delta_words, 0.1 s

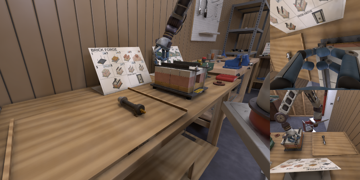R 131 99 807, -41 91 -5, 77 37 51, 0, tips 0 3 145, 18 11 109, -18 11 109, -18 -11 109. Base. Camera 1096, 0 34 94, 100 1 0

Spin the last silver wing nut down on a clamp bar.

R left 7 away 21 tipaway 0t500496501i500500500m500500500r500500500
